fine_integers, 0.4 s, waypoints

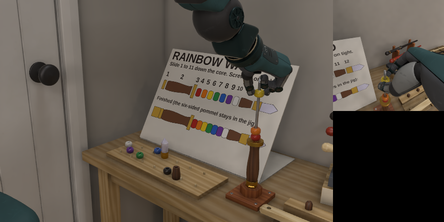R 604 -266 248, 59 22 -78, 35 -94 0, 7, tips 16 32 124, 15 63 125, 7 44 68. Camera -128 -325 434, 90 32 -31, 33 -94 0
60389,-26591,24814,-28070,-5103,-9892,670,1597,3189,12443,1522,6308,12506,659,4411,6843

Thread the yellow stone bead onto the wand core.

60396,-26601,19040,-28079,-5090,-9906,0,1631,3660,12337,1567,5887,12404,650,4406,6825
